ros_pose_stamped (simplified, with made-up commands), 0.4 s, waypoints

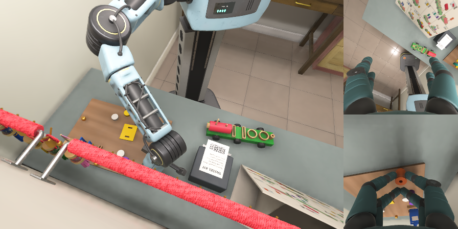R 504 -375 828, -18 -20 -96, 75 -66 0, 15, tips 19 -15 131, 19 16 131, -19 5 128, -19 -6 128. L 540 206 1261, 0 0 -100, 0 -100 0, 112, tips 19 66 131, 19 -66 131, -19 -66 131, -19 66 131. Base. Camera 694 -369 1463, -49 14 -86, 23 97 3
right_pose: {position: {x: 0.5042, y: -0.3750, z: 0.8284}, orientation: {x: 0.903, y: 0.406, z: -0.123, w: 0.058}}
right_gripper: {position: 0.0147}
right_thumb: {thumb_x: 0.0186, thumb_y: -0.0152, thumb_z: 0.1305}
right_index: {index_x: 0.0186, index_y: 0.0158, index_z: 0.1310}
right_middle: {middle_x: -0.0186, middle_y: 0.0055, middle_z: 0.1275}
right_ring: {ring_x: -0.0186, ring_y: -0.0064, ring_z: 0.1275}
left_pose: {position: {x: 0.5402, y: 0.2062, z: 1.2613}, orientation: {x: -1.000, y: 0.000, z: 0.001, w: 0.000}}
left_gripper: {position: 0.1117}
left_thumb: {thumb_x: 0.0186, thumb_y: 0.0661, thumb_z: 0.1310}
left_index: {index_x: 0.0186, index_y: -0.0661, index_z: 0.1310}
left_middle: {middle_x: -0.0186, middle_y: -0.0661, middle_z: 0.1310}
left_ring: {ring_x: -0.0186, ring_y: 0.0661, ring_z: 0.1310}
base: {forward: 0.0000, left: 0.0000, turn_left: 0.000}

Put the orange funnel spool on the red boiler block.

right_pose: {position: {x: 0.4062, y: -0.2424, z: 0.8826}, orientation: {x: 0.886, y: 0.442, z: -0.124, w: 0.062}}
right_gripper: {position: 0.0005}
right_thumb: {thumb_x: 0.0186, thumb_y: -0.0036, thumb_z: 0.1266}
right_index: {index_x: 0.0186, index_y: -0.0021, index_z: 0.1239}
right_middle: {middle_x: -0.0186, middle_y: -0.0013, middle_z: 0.1238}
right_ring: {ring_x: -0.0186, ring_y: 0.0016, ring_z: 0.1239}
left_pose: {position: {x: 0.5389, y: 0.2056, z: 1.2618}, orientation: {x: -1.000, y: 0.000, z: 0.001, w: 0.000}}
base: {forward: -0.0001, left: 0.0001, turn_left: 0.000}
